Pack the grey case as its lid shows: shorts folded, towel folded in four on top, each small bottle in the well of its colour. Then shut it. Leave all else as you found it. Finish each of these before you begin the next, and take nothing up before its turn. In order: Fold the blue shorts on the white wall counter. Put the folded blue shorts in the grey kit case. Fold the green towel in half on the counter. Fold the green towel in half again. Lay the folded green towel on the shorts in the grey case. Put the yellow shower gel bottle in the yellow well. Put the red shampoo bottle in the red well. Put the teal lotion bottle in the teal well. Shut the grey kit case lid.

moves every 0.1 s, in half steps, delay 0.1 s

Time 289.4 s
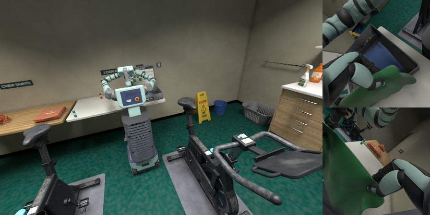C528 R374648747473596491409472469004t516526604i519543606m504542606e464639728 L386648710476597492408475469004t512478605i517463603m503460605e307617681

B499485491
hold
hold
hold
L506498499500500500500
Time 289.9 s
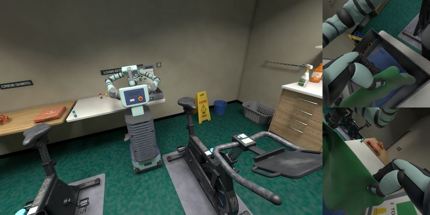C528 R384648749473596492408472472004t515526604i519543606m504542606e475639728 L395648712477597493407476472004t512478605i517463603m503460605e316617686

hold
hold
hold
hold
hold
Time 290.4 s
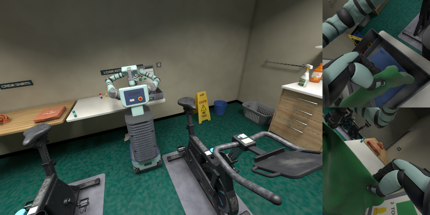C528 R385648749473596492408472472004t515526604i519543606m504542606e476639728 L396648712477597493407476472004t512478605i517463603m503460605e317617687

hold
hold
hold
hold
hold
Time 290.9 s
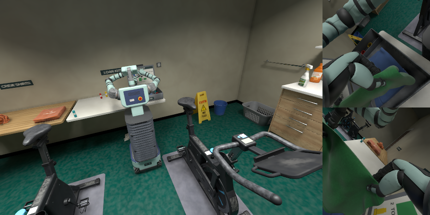C528 R385648749473596492408472472004t515526604i519543606m504542606e476639728 L396648712477597493407476472004t512478605i517463603m503460605e317617687

hold
hold
hold
hold
hold
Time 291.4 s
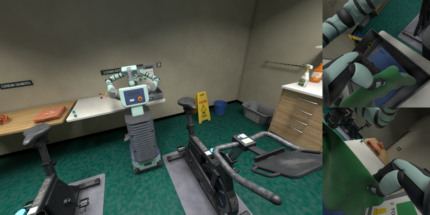C528 R385648749473596492408472472004t515526604i519543606m504542606e476639728 L396648712477597493407476472004t512478605i517463603m503460605e317617687

hold
hold
hold
hold
hold
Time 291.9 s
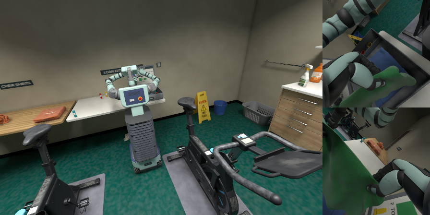C528 R385648749473596492408472472004t515526604i519543606m504542606e476639728 L396648712477597493407476472004t512478605i517463603m503460605e317617687

hold
hold
hold
hold
hold
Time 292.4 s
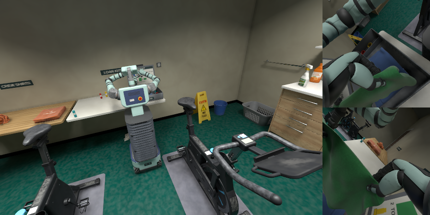C528 R385648749473596492408472472004t515526604i519543606m504542606e476639728 L396648712477597493407476472004t512478605i517463603m503460605e317617687

hold
hold
hold
hold
hold
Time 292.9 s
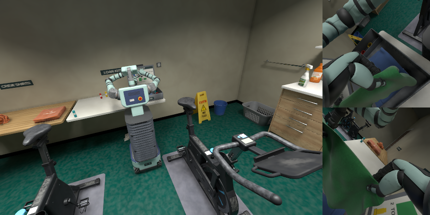C528 R385648749473596492408472472004t515526604i519543606m504542606e476639728 L396648712477597493407476472004t512478605i517463603m503460605e317617687

hold
hold
hold
hold
hold
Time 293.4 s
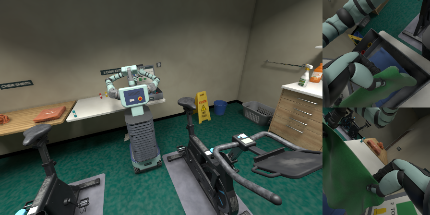C528 R385648749473596492408472472004t515526604i519543606m504542606e476639728 L396648712477597493407476472004t512478605i517463603m503460605e317617687

hold
hold
hold
R500504498 L500504498
R500512498 L500512498
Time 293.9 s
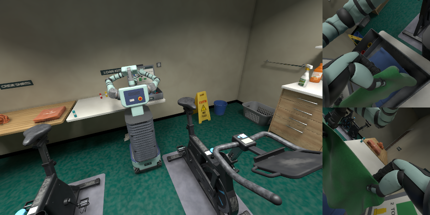C528 R385648749473596492408472472004t515526604i519543606m504542606e476639728 L396648712477597493407476472004t512478605i517463603m503460605e317617687

R498520498 L500522498
R498526498 L500528498
R500528498 L500530498
R500528500 L500530498
R500528500 L500530498
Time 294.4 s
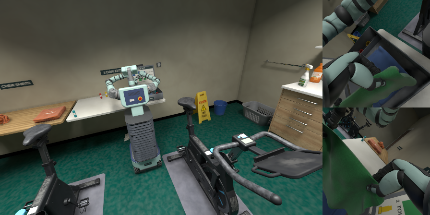C528 R385655749473596492408472472004t515526604i519543606m504542606e477643728 L396655713477597493407476472004t512478605i517463603m503460605e316622688

R498528498 L500530498
R500528498 L500530498
R500528498 L502530498
R500530498 L502530498
R500530498 L500530498
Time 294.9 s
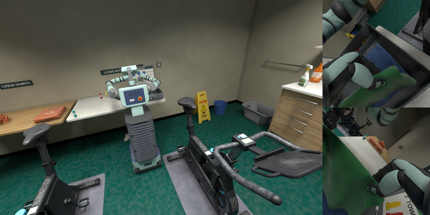C528 R385664750473596492408472472004t515526604i519543606m504542606e478649727 L396664713477597493407476472004t512478605i517463603m503460605e316628689

R502530498 L502530498
R504530499 L504532499
R506528501 L506528499
R510522501 L510522501
R518516502 L518516504
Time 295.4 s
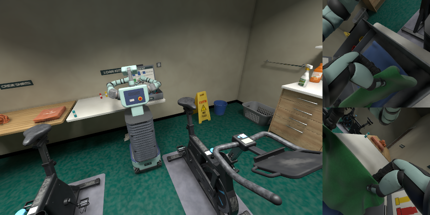C528 R386673750473596492408472472004t515526604i519543606m504542606e479654726 L397673713477597493407476472004t512478605i517463603m503460605e316634690

R526508505 L526510505
R531506508 L532508506
R533508508 L533508508
R533508508 L531508508
R531508508 L529508508
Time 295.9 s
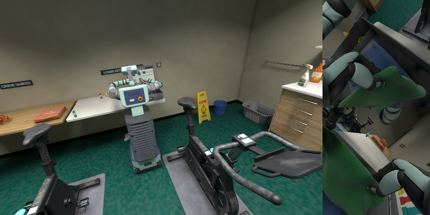C528 R393677752473596492408472472004t515526604i519543606m504542606e484657724 L405677715477597493407476472004t512478605i517463604m503460605e323636692

R528508505 L528508505
R528508505 L528508505
R528508505 L528510505
R526512505 L526512505
R525514507 L526514505
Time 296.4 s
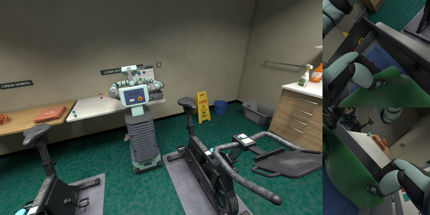C528 R402680755473596492408472472004t515526604i519543606m504542606e489658722 L413681718477597493407476472004t512478605i517463604m503460605e331638695

R525516507 L524516505
R524518505 L524518505
R522518503e509502495 L524518505
R522518503 L522518505
R522518505 L520520504
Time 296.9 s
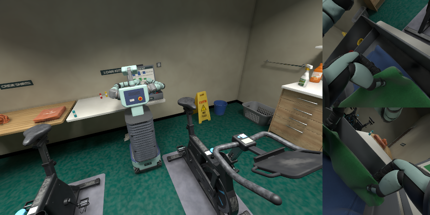C528 R409686757473596492408472472004t515526604i519543606m504542606e493660720 L420686720477597492407476472004t512478605i518463604m503460605e339641696

R522520505 L520520502
R520522504 L520520504
R518522504 L520522504
R518522502 L520524502
R520520502 L518522502
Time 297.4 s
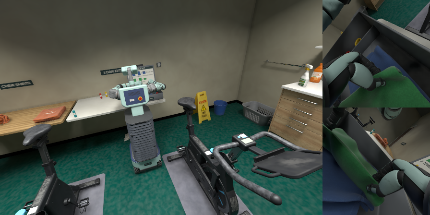C528 R415693759473596492408472472004t515526604i519543606m504542606e496662718 L426693722477597493407476472004t512478605i518463604m503460605e345646696

R520520504500500498500 L518520504
R514518502 L514518502
R508512501 L508512501
R504504500 L504504499
hold
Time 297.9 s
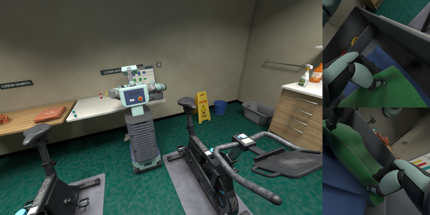C528 R420698760474596492408472472005t515526604i519543606m504542606e497665716 L431699723477597493407476472004t512478605i518463604m503460605e350649696

hold
R504498499t502535484i495474485 L504498499t505462483i496520488
R508498501t500525491i497485493m500496496 L508498501t504472490i499509495m501501497
R510498501t498501499i499508500m500512500 L510496501t502495498i500486502m500483501
R510498499t497484500i499523500m500526499 L510496501t501513500i501472502m500474501
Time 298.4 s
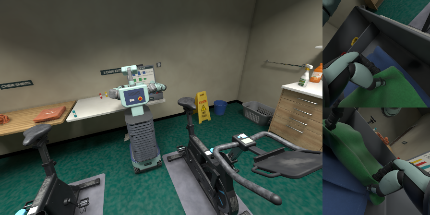C528 R421699761474596492408472472006t515526605i520544606m503545606e497665716 L432699724477597493407476472006t511477605i517460605m504457605e352650696

R510496499t497481500i498525499m500524499 L508498501t502518500i501472500m500478500
R508496501t498481499i498523497m501521498 L508496499t501519499i501478498m500484499
R508496501t500492499i499510498m500508499 L508496499t500508499i500491498
R508496499t500499500i500502500m500501500 L508496499t500502500i500498500m500497500
R508496499 L508496501t500499501
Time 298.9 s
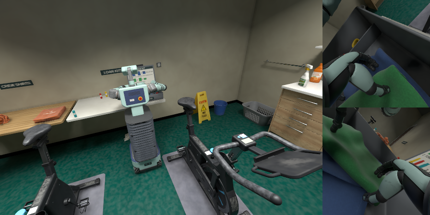C528 R424699762474596492408472472054t513506604i517573604m504573605e498664715 L435699725477597493407476472052t513493604i518429605m503429605e355649696

R508496501 L508496501
R510496501i500499500 L508496501t500499500
R510496501 L508498501
R508496501 L508498499
R508496499 L508496499
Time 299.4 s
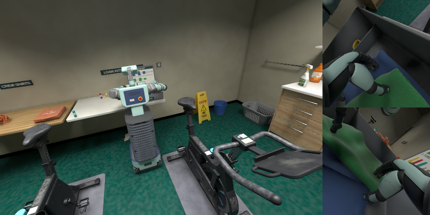C528 R427699763474596492408473472050t512508605i518571605m503571605e499664715 L438699726477597493407476472050t513492605i518429605m503429605e358649695

R508496499 L510496501
R508496499 L510496501
R508496501 L508496499
R508496501 L508496499
R506488499 L506488501e510486499
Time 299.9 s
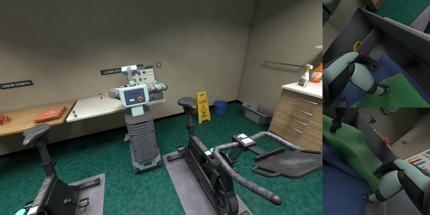C528 R429699763474596492408472472050t512508605i518571605m503571605e500664715 L441699726477597493407476472050t513492604i518429605m503429605e361649695

R506478499 L506478499e508474501
R508468499 L506468499e510466501
R508460499 L506460501500498498500e510462501
R506456499503500494500 L500454498503498492500
R504456497504500486500 L495454495506500487500
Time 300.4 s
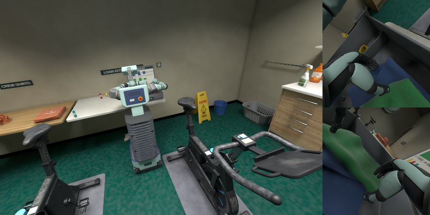C528 R432691764474596492408473472050t512508605i518571605m503571605e502660715 L443692727478597493407477472050t513492604i518429605m503429605e364641695

R503456494504500482500 L487456494506500483500
R505456493506500481500 L481458494504500480500
R505456491506500481500 L481458492504500480500
R505458491506500483500 L481458492506500483500
R503466492504500484500 L485466492504500486500
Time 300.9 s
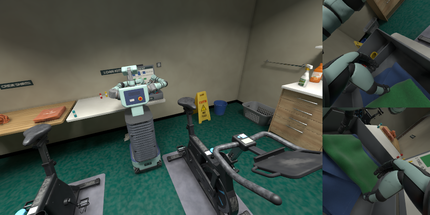C528 R434680763491600498405491471050t512508605i518571605m503571605e503651716 L440681726495600499405495471050t513492604i518429605m503429605e351639697

R503474494503500488500 L489476493501500488500
hold
R499494496 L498494498
hold
hold
